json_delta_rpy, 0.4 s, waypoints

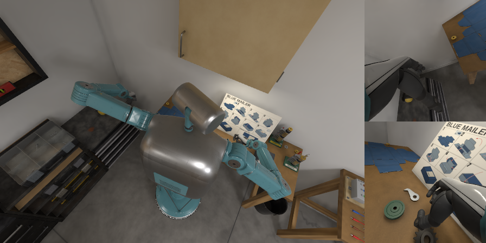R 355 -289 55, -16 36 -92, 92 40 0, 26, tips 17 18 107, 16 75 108, 7 43 74. L 285 526 192, -17 -4 -98, -95 -26 17, 96, tips 15 12 123, 21 -106 124, 4 -106 125. Base. Camera -331 -100 1149, 54 19 -82, 39 -92 4

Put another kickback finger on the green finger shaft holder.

{"right": {"position": {"x": 1.8, "y": 36.2, "z": -16.4}, "rotation": {"roll": -0.3, "pitch": -0.3, "yaw": 8.8}, "grip": 0.28, "thumb": {"thumb_x": 0.0, "thumb_y": -0.1, "thumb_z": 0.1}, "index": {"index_x": -0.2, "index_y": 0.1, "index_z": 0.2}, "middle": {"middle_x": 0.0, "middle_y": 0.0, "middle_z": 0.1}}, "left": {"position": {"x": 0.0, "y": 0.0, "z": -0.1}, "rotation": {"roll": -0.1, "pitch": -0.1, "yaw": 0.0}}}
